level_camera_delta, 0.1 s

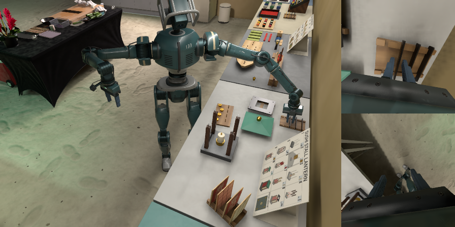R -340 762 972, 0 100 1, -77 0 64, 66. L 755 1062 1096, 11 99 -6, 90 -13 -42, 21. Base. Camera 1086, -2 66 75, 100 4 0

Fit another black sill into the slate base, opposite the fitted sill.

R500500500 L501501500500500500500 B500500500
